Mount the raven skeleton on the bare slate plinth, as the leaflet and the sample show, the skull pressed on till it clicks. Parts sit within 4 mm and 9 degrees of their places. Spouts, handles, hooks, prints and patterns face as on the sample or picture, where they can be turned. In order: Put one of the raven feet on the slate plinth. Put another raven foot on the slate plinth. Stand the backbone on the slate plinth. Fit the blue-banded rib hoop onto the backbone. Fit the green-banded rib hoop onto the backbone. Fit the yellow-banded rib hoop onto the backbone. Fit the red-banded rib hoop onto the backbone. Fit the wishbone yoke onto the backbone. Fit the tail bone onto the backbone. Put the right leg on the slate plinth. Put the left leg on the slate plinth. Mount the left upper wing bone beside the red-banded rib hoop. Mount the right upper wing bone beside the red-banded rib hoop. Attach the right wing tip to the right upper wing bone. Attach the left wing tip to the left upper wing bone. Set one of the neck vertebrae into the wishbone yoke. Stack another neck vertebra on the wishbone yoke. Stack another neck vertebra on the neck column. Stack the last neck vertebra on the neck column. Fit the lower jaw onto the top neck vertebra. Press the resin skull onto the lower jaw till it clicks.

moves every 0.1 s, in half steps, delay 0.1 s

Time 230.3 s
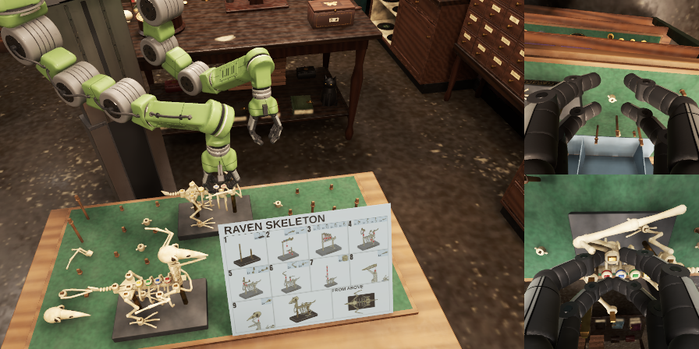C544 R459697442493599510402495483010t518488646i518514646m482506645r482496646e395642472 L491702503504598480598500520023t518520647i518480646m482481646r482519646e429672555

R493504497505500497500
R494502499505500497500t500514494i500477489m500480489r500520488
R494502499t500505498i500492497m500493497r500507497
Rt500499500i500501500m500501500r500499500
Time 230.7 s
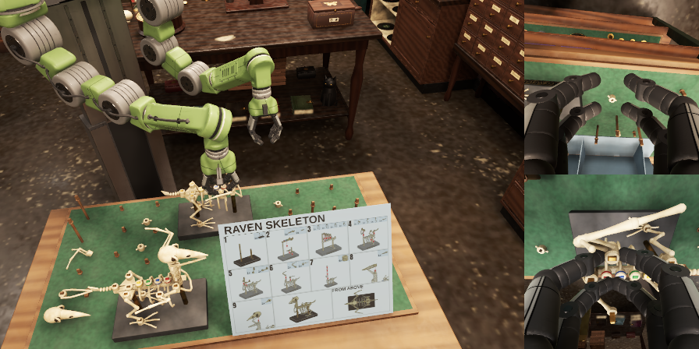C544 R458697441495599514401497483011t518487646i518514646m482506646r482496646e395642471 L491702503504598480598500520023t518520647i518480646m482481646r482519646e429672555

Rm500501500r500499500
Rt500499500i500501500m500501500r500499500
Rt500498500i500502500m500502500r500498500
Rt500494500i500505500m500507500r500494500
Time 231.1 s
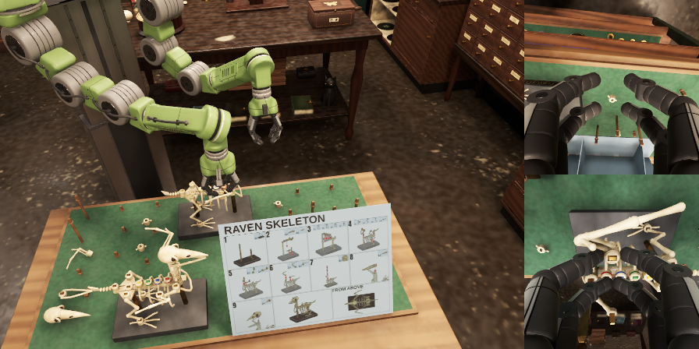C544 R458698441495599515401497483015t518485646i518516647m482508646r482493646e395642471 L491702503504598480598500520023t518520647i518480646m482481646r482519646e429672555

Rt500493500i500506500m500510500r500488500
Rt500496500i500503500m500509500r500489500
Rt500500501i500499500m500506500r500492500
R497494502t500501500i500499500
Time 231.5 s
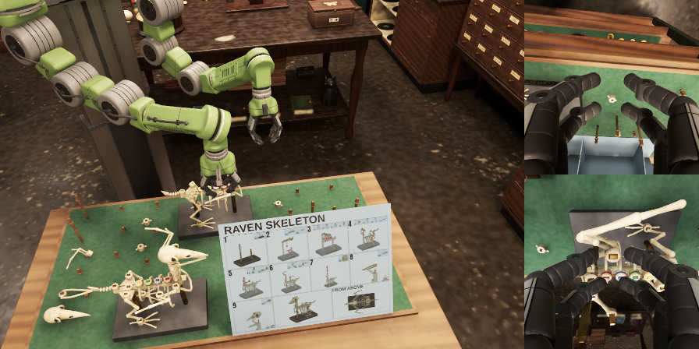C544 R458698441495599515401497483027t518479646i518521647m482516646r482484646e395642471 L491702503504598480598500520023t518520647i518480646m482481646r482519646e429672555

R497482502t500501500i500499500
R494470501
R486464500500504500500
R474466495498510501500
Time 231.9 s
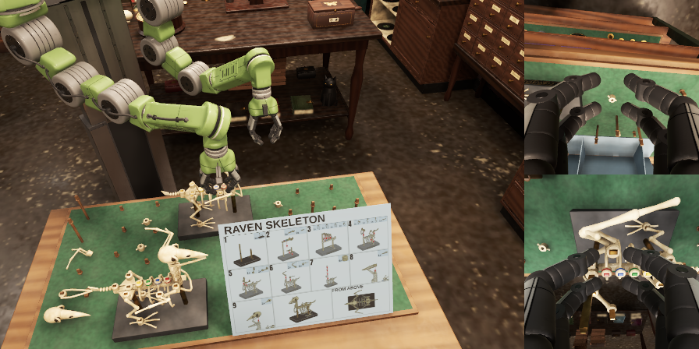C544 R458695441495599514401497483024t518480646i518520647m482519646r482481646e395641471 L491702503504598480598500520023t518520647i518480646m482481646r482519646e429672555

R454472491497518502500
R436478488497526502500
R423480486496532505500
R417480483496536505500
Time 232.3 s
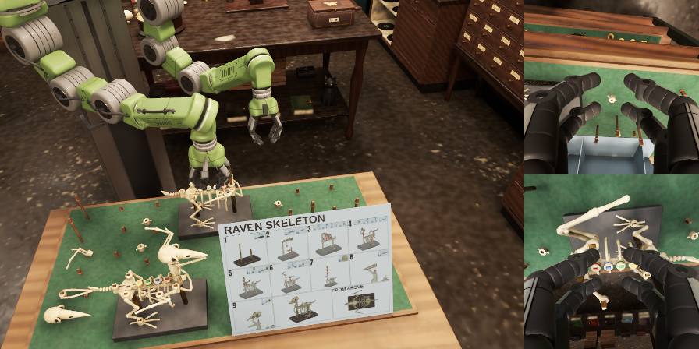C544 R451689439496599513400497495024t518480646i518520647m482519646r482480646e389642471 L491703503504598480598500520023t518520647i518480646m482481646r482519646e429672555

R415480484496538505500
R415482484496538505500
R417488483496538505500
R418498482496538505500
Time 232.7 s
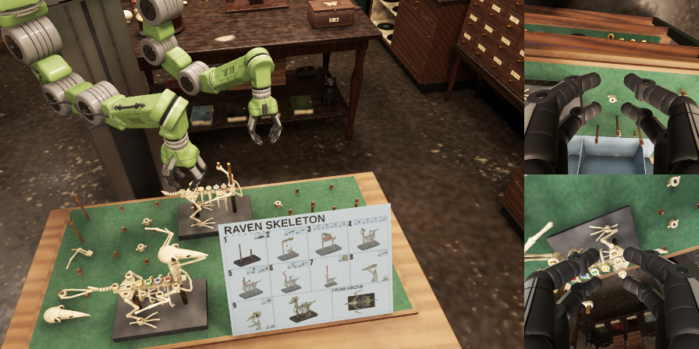C544 R435685436497599510402495521024t518480646i518520647m482519646r482480646e376644474 L491702503504598480598500520023t518520647i518480646m482481646r482519646e429672555

R420512484496538505500
R420522484496538505500
R423536486495536503500
R427546484495536503500
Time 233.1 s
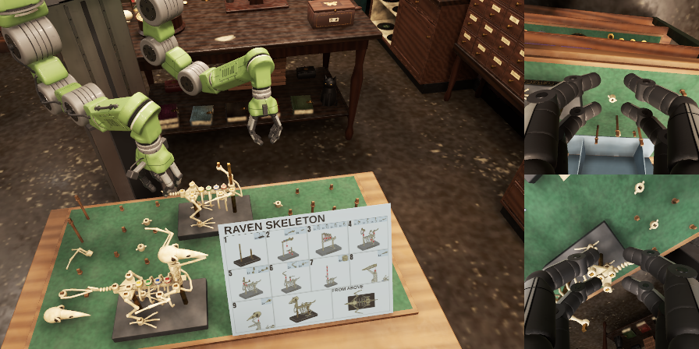C544 R419687432497600508412494546024t518480646i518520647m482519646r482480646e365647476 L491702503504598480598500520023t518520647i518480646m482481646r482519646e429672555

R428554486495536503500
R428556486497538502500
R428556486497538502500
R429556488497538502500
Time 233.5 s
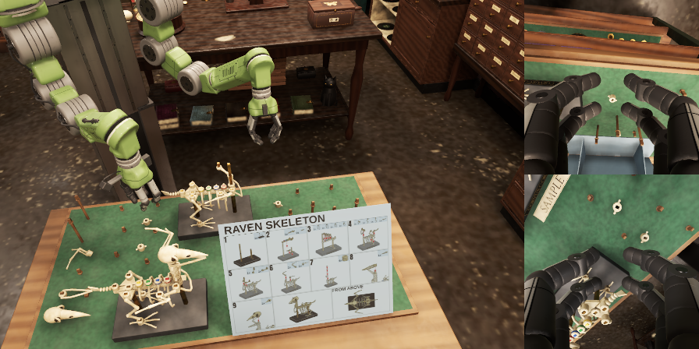C544 R404697429498600505427495568024t518480646i518520647m482519646r482480646e356658480 L491702503504598480598500520023t518520647i518480646m482481646r482519646e429672555

R429556488497536502500
R429558488496536500500
R429558485494536501500
R429556485494538501500
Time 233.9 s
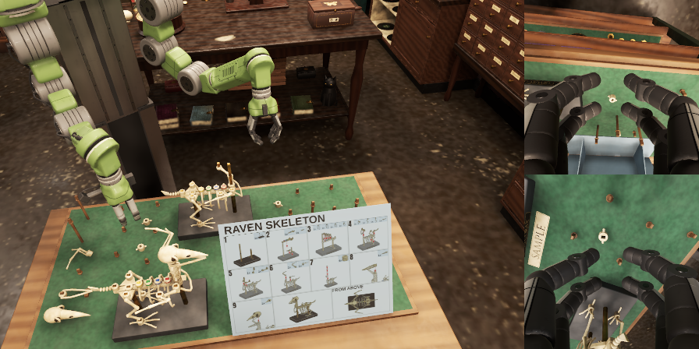C544 R390709425499600503447497585024t518480646i518520647m482519646r482480646e348670483 L491702503504598480598500520023t518520647i518480646m482481646r482519646e429672555

R429556488496538500500
R429556488497538499500
R431556487496536500500
R431556487496536500500
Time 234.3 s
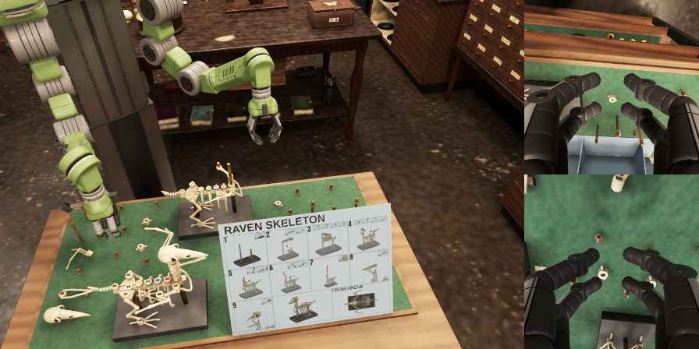C544 R376721422499600500472499596024t518480646i518520647m482519646r482480646e341680487 L491702503504598480598500520023t518520647i518480646m482481646r482519646e429672554

R433554487494534499500
R439548488496532498500
R453536492497524499500
R469524496498516501500
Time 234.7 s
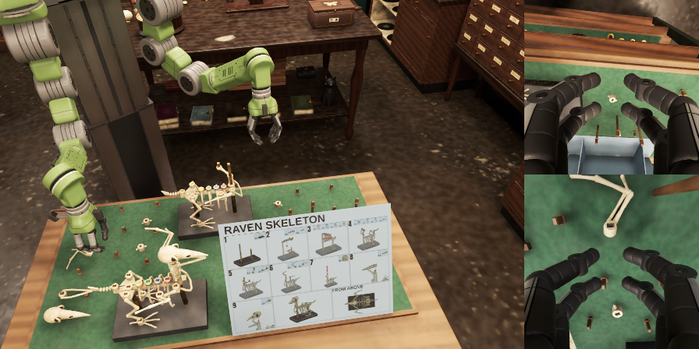C544 R362732419500600498496502600024t518480646i518520647m482519646r482480646e336686491 L491702503504598480598500520023t518520647i518480646m482481646r482519646e429672554

R485510498498508501500
hold
hold
hold
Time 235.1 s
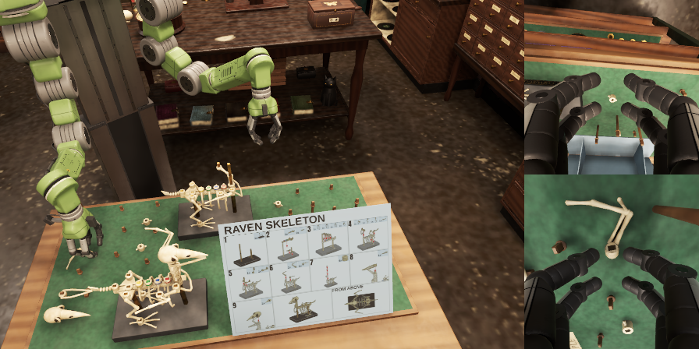C544 R358735418500600497503503600024t518480646i518520647m482519646r482480646e335688492 L490702503504598480598500520023t518520647i518480646m482481646r482519646e429672554

hold
hold
R501500502
Re498460508
hold
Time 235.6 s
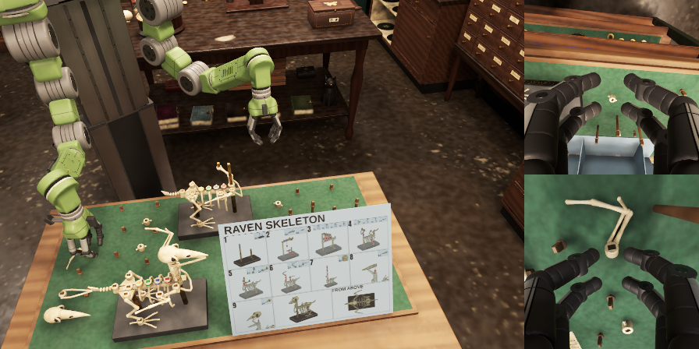C544 R359735418500600497503503600024t518480646i518520647m482519646r482480646e335688492 L490702503504598480598500520023t518520647i518480646m482481646r482519646e429672554

hold
R498506501
R498512501499502498500
R498518501
R498518501
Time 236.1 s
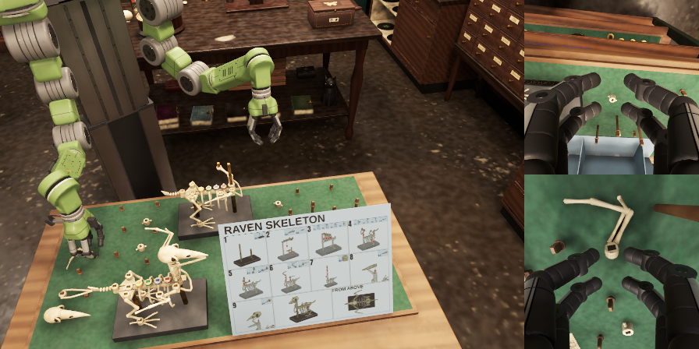C544 R359736418500600497504503600024t518480646i518520647m482519646r482480646e335688492 L491702503504598480598500520023t518520647i518480646m482481646r482519646e429672554

R498516501
R499514503
R499508503
hold
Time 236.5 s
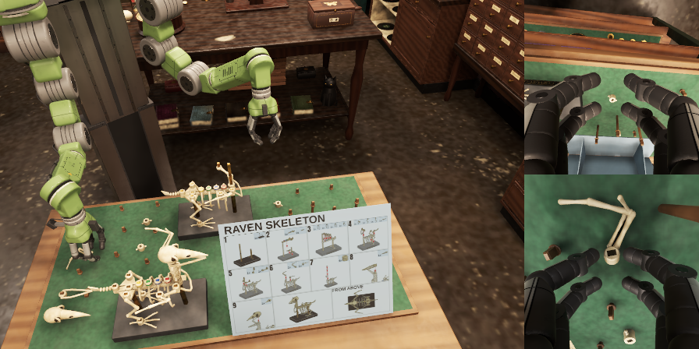C544 R359740418500600497504503600024t518480646i518520647m482519646r482480646e335689493 L491702503504598480598500520023t518520647i518480646m482481646r482519646e429672554

R498500501
Rt500502500i500497500m500498500r500502500
Rt500504500i500495500m500496500r500504500
Rt500504500i500495500r500504500
Rt500504500i500495500m500496500r500504500
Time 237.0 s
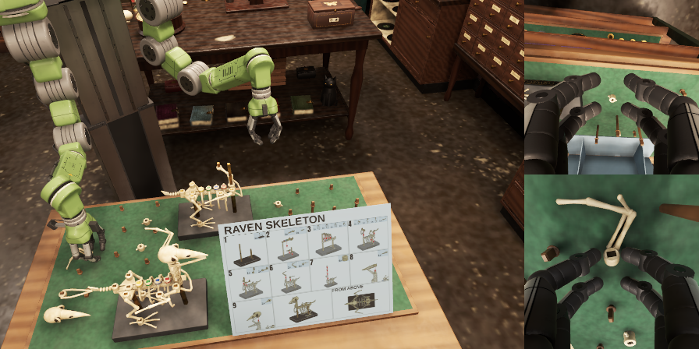C544 R359740418500600497504503600018t518483646i518517647m482517646r482483646e335689493 L491702503504598480598500520023t518520647i518480646m482481646r482519646e429672554

Rt500504500i500495500m500496500r500505500
Rt500499500i500499500m500496501
Rt500499500m500496500r500505500
Rm500496500r500505500
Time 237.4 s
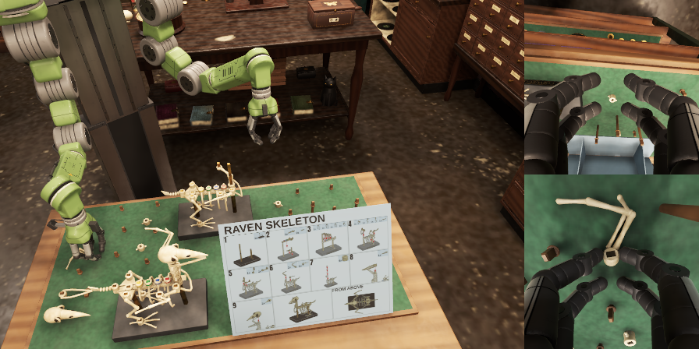C544 R359740418500600497504503600015t518484647i518515647m482513647r482488646e335689493 L491702503504598480598500520023t518520647i518480646m482481646r482519646e429672554

Rm500495500r500505500
Rm500495500r500505500
Rm500495500r500505500
Rt500504499i500494498m500495498r500504498
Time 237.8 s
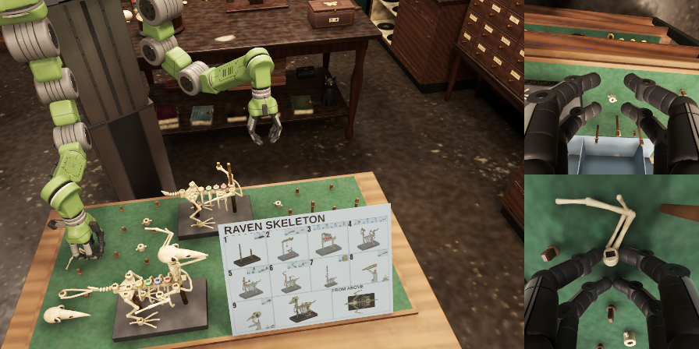C544 R359740418500600497504503600016t518483647i518515647m482508647r482493647e335689493 L491702503504598480598500520023t518520647i518480646m482481646r482519646e429672554

Rt500512495i500483493m500485492r500515492
Rt500519491i500473486m500476485r500524485
R498496501t500520490i500472484m500474483r500526483
R501484502i500472485m500474484r500526484
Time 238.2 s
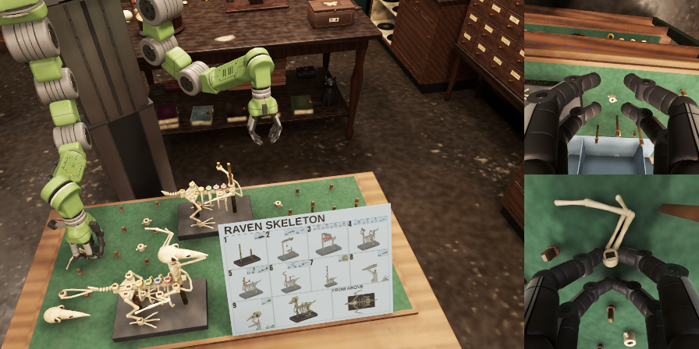C544 R359740418500600497504503600010t518486646i518513646m482505645r482495645e335689493 L491702503504598480598500520023t518520647i518480646m482481646r482519646e429672554

R502472503
R506464501498504501500t500519491
R507464500500508500500
R509474499500514500500
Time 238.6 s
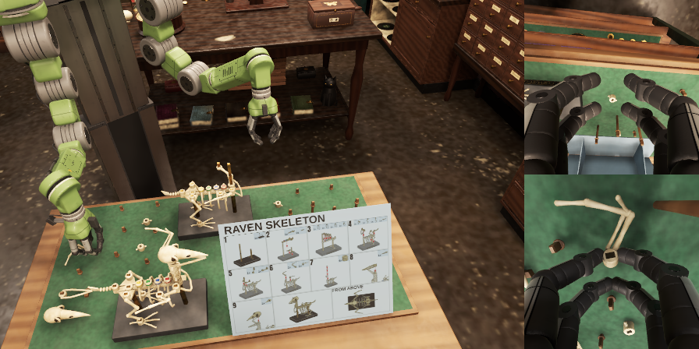C544 R359735418500600496506504600010t518486646i518512646m482505645r482495645e335688492 L490702503504598480598500520023t518520647i518480646m482481646r482519646e429672554

R511488498500522500500
R514494496500530500500
R517496497500536500500
R517496497500538500500
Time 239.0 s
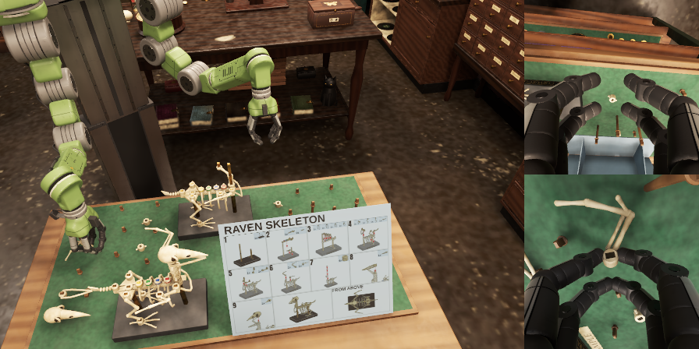C544 R362732417499600496522504597010t518486646i518512646m482505645r482495645e336687491 L491702503504598480598500520023t518520647i518480646m482481646r482519646e429672554

R518496496500538500500
R518496496500538500500
R517496497500538500500
R517496497500538500500
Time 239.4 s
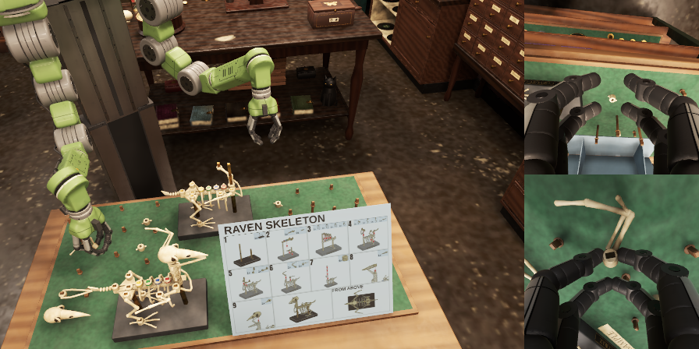C544 R366732416498600496548504588010t518486646i518512646m482505645r482495645e338687488 L491702503504598480598500520023t518520647i518480646m482481646r482519646e429672554

R517496497499538498500
R512498500499538498500
R504498502500538500500
R499498503500538500500
